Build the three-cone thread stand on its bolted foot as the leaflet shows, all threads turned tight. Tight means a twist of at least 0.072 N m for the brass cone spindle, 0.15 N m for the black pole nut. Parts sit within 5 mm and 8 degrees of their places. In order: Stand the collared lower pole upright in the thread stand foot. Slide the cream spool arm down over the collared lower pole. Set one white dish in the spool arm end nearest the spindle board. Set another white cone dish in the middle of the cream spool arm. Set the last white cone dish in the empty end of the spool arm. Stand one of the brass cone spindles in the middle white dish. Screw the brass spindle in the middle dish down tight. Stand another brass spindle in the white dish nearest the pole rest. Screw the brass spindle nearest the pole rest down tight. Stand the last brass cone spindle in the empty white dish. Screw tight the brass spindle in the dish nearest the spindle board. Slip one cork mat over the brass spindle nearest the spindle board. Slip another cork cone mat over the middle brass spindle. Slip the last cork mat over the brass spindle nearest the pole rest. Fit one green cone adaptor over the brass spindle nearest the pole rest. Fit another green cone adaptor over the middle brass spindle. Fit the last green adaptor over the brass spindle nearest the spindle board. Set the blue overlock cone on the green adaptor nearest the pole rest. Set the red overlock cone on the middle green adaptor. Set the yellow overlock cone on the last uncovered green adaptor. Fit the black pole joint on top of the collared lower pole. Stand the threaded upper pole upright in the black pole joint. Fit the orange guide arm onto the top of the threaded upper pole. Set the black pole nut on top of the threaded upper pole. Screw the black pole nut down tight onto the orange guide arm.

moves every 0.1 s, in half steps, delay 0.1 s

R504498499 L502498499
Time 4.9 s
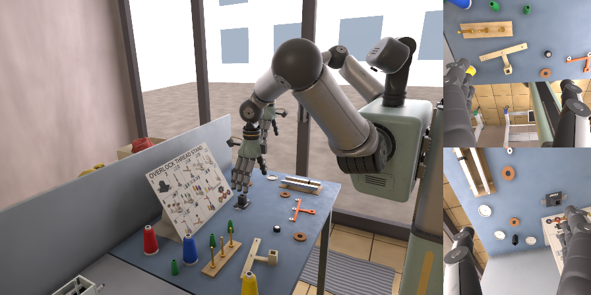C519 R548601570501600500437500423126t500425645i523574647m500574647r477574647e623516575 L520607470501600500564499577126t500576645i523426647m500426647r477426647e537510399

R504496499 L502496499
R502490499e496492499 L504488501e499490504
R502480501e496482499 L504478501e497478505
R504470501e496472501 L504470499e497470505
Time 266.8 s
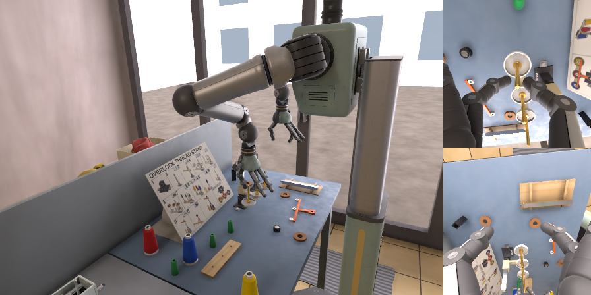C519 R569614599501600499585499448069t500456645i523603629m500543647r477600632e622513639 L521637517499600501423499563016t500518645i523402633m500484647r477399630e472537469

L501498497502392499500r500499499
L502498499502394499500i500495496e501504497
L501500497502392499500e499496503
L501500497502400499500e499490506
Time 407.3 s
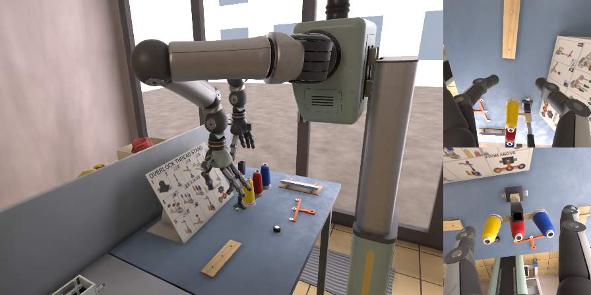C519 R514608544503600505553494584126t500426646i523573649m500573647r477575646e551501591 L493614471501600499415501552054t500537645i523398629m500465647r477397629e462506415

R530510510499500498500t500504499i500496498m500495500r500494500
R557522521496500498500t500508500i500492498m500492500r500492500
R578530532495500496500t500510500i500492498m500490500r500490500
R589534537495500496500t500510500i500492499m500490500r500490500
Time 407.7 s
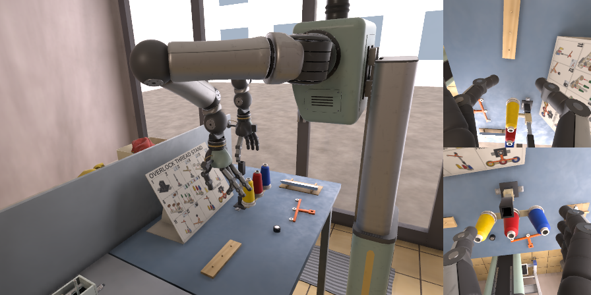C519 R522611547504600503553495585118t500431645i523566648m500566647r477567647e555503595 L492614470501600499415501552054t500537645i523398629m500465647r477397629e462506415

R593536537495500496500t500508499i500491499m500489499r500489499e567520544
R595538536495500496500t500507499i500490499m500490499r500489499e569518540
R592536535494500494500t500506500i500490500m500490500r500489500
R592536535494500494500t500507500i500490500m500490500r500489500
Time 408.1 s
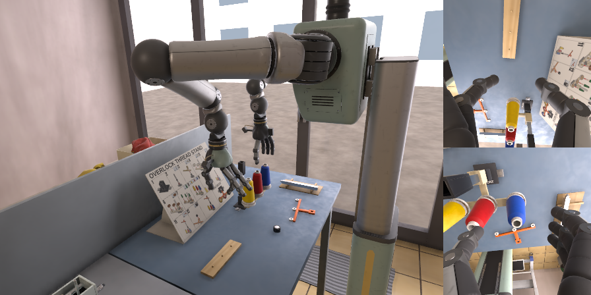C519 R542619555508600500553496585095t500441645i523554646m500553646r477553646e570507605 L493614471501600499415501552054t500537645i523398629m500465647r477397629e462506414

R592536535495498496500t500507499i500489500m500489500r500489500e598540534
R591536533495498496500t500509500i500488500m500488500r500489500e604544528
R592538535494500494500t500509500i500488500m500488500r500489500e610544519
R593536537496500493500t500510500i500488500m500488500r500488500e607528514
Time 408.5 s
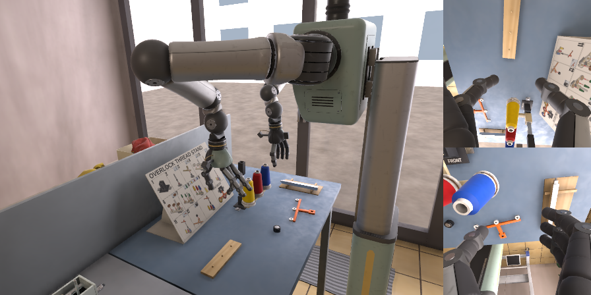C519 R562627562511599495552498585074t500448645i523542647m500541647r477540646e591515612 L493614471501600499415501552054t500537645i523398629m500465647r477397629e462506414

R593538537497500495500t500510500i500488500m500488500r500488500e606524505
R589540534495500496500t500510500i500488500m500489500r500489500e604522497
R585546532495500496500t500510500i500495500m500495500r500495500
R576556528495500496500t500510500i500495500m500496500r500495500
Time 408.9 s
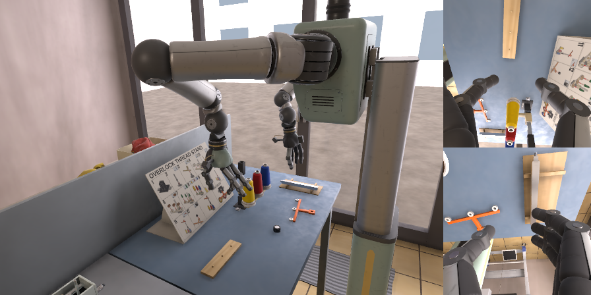C519 R581636570515598491552499585050t500459645i523528647m500527647r477527646e615521613 L493614471501600499415501552054t500537645i523398629m500465647r477397629e462506415

R560572522498500497500t500511500i500497500e534528491
R543582516499500498500i500499500m500499500r500501500
R523576507t500506498i500496499m500495499r500496499
R507558500t500502500i500499500m500499500r500499500
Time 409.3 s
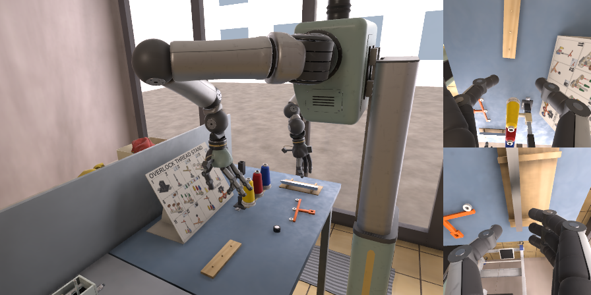C519 R593653575518598489552500585038t500469645i523525647m500525647r477525646e624526611 L493614471501600499415501552054t500537645i523398629m500465647r477397629e462506415

R502530499t500503500
R501508497t500505499i500498500m500498500r500499500
Rt500514496i500493498m500494498r500494498
Rt500502500i500501500m500501500r500501500
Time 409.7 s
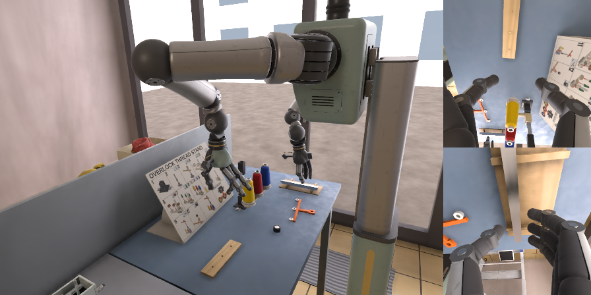C519 R594659575517598489552500585031t500473644i523523646m500522646r477523646e621530611 L493614471501600499415501552054t500537645i523398629m500465647r477397629e462506415

Ri500502501r500502501
Ri500504501
R499498498
hold
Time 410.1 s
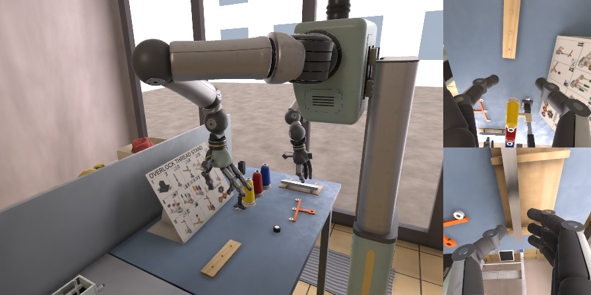C519 R594659575517598489552500585030t500475644i523523647m500523646r477524647e621530611 L493614471501600499415501552054t500537645i523398629m500465647r477397629e462506415

hold
hold
R503516493
R506536491501498497500
R505542492
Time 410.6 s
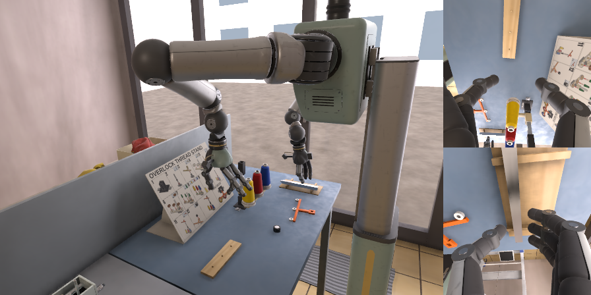C519 R594660574517598489552500585031t500475645i523524647m500524646r477524647e620531611 L493614471501600499415501552054t500537645i523398629m500465647r477397629e462506415

R501536497
R502520499
hold
hold
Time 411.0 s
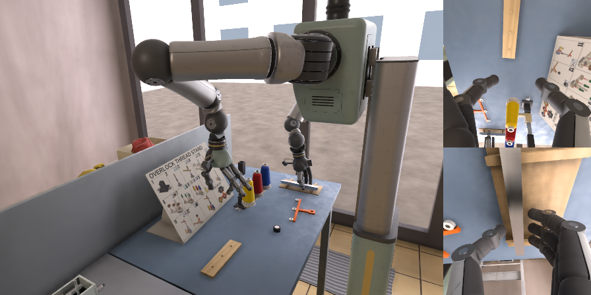C519 R594667574519598490551499586031t500475645i523524647m500524646r477524647e615536610 L493614471501600499415501552054t500537645i523398629m500465647r477397629e462506415

hold
hold
Rt500503500i500497500m500497500r500496500
Rt500504500i500495500m500496500r500495500
Rt500504500m500496500r500495500
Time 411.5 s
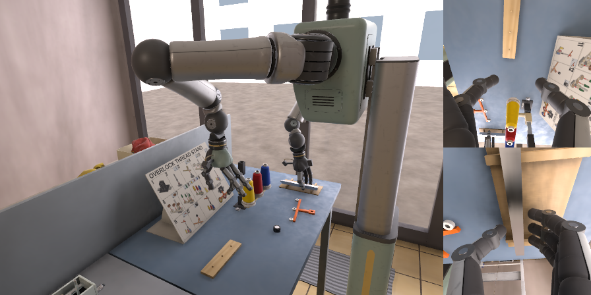C519 R594667574518598490551499586031t500475645i523524646m500523646r477523647e616536610 L493614471501600499415501552054t500537645i523398629m500465647r477397629e462506415

Rt500504500i500495500m500496500r500495500
Rt500504500i500495500m500496500r500495500
Rt500504500i500495500m500496500r500495500
Rt500504500i500495500m500496500r500495500
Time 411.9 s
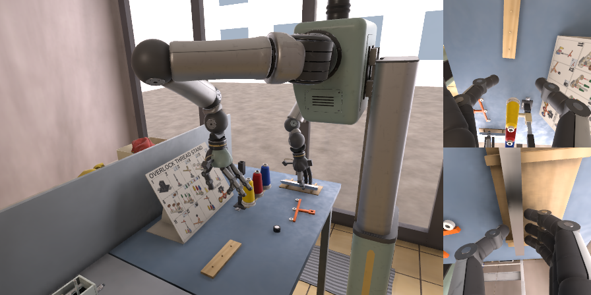C519 R594667574518598490551499586021t500480645i523518647m500519646r477517647e616536610 L493614471501600499415501552054t500537645i523398629m500465647r477397629e462506415

Rt500504500i500495500m500496500r500494500
Rt500504500i500495500m500496500r500494500
Rt500499500i500500499m500496500r500499499
Ri500501499m500496500r500500499
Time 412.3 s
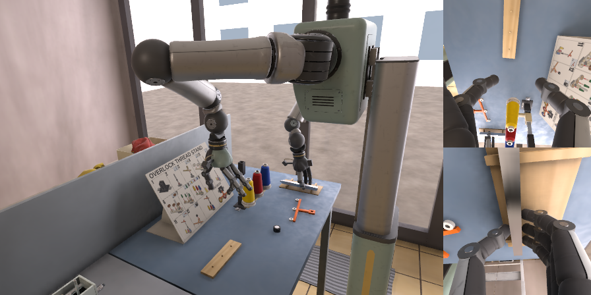C519 R594667574518598490551499586014t500482645i523513647m500514646r477512648e616536610 L493614471501600499415501552054t500537645i523398629m500465647r477397629e462506415

R501500497t500501499i500498499m500501500r500497499
Rt500511496i500493498m500497498r500493498
Rt500520492i500488497m500492497r500488496
Rt500526488i500486495m500487495r500486494
Rm500488495r500486494
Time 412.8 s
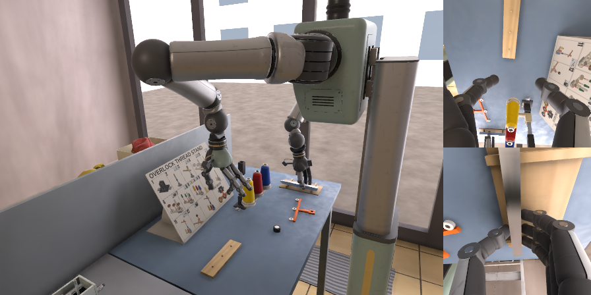C519 R594667574518598490551499586011t500483644i523512646m500512646r477511647e616536610 L493614471501600499415501552054t500537645i523398629m500465647r477397629e462506415

R501482497500502500500
R500454496500506500500i500486494
R496444486499514498500
R492458475495526496500
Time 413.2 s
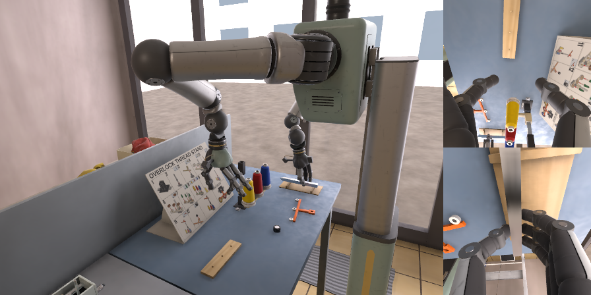C519 R594661573518598489554499584010t500484644i523512647m500512646r477511647e618534610 L493614471501600499415501552054t500537645i523398629m500465647r477397629e462506415

R489474467494534494500
R488478465494536494500
R489480467494536494500
R489480467494538494500
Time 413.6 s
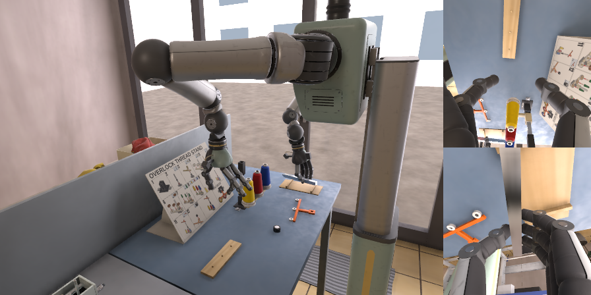C519 R591656566518596480573500568010t500484644i523512647m500512646r477511647e620532611 L493614471501600499415501552054t500537645i523398629m500465647r477397629e462506415

R488480465495538496500
R488480465495538496500
R489480467494536494500e498494501
R491480466494536494500
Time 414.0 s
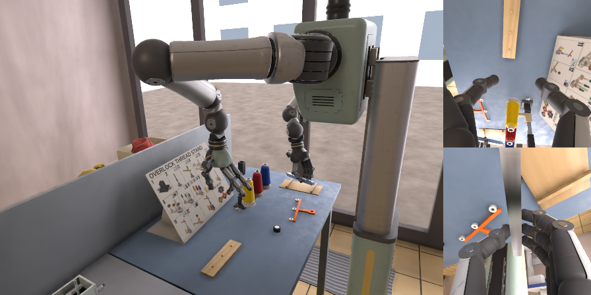C519 R589652559515595472590499544010t500484644i523512647m500512646r477511647e621531610 L493614471501600499415501552054t500537645i523398629m500465647r477397629e462506415

R489480467494536494500
R489480467494538494500
R489480467494538494500
R489480467494536494500
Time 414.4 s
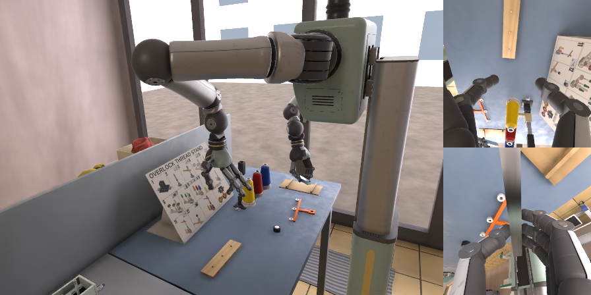C519 R586648552511593464598495518010t500484644i523512647m500512646r477511647e623530610 L493614471501600499415501552054t500537645i523398629m500465647r477397629e462506415

R489480467496536493500
R488480470495536491500
R487480471493536493500
R488480472492536491500
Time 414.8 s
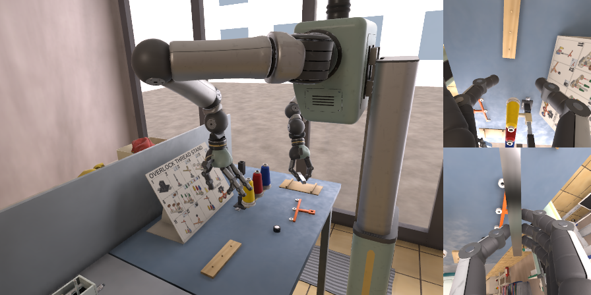C519 R583643546506591458599490491010t500484644i523512647m500512646r477511647e625530610 L493614471501600499415501552054t500537645i523398629m500465647r477397629e462506415

R486480473492536491500
R484480474492534491500
R486480473491534489500
R485478476492534486500
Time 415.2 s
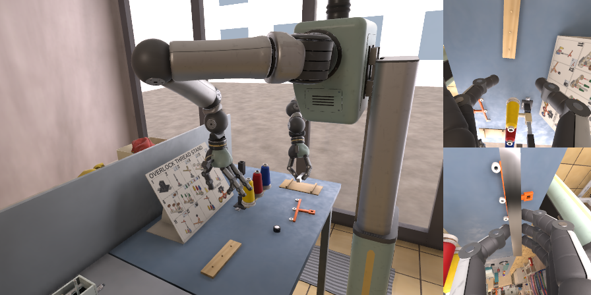C519 R579639540500588452592481466010t500484644i523512647m500512646r477511647e627530610 L493614471501600499415501552054t500537645i523398629m500465647r477397629e462506415

R485478479492534486500
R483480480490534487500
R483480480490534487500
R482480483489532486500
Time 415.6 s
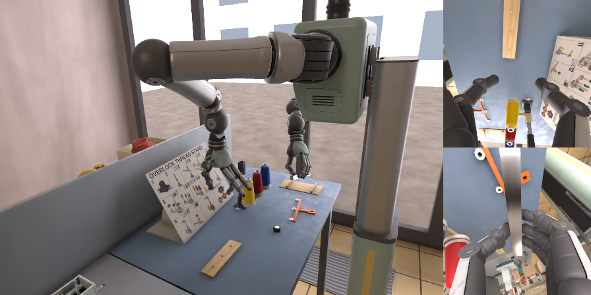C519 R576635535495584446578469445010t500484644i523512647m500512646r477511647e628530610 L493614471501600499415501552054t500537645i523398629m500465647r477397629e462506415

R482480483489532486500e495494503
R481480484489532486500t500523489i500485493m500489496r500485494
R482480485488532484500
R483480487485532483500
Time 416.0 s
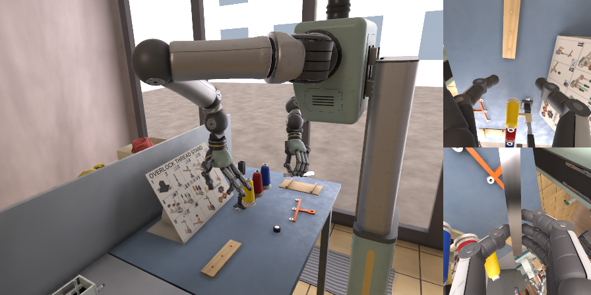C519 R571631532491580441558456431010t500484644i523512646m500512646r477511647e628529610 L493614471501600499415501552054t500537645i523398629m500465647r477397629e462506415

R481480488485530483500
R482480490485530483500
R486484492490524487500
R492492495
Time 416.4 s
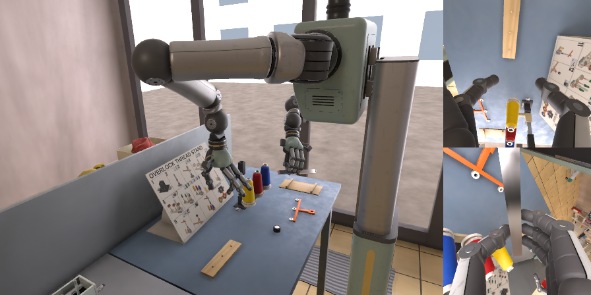C519 R567627530486575435535442426010t500484644i523512646m500512646r477511647e628529610 L493614471501600499415501552054t500537645i523398629m500465647r477397629e462506415

R499498498499502498500
hold
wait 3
R503500498
hold
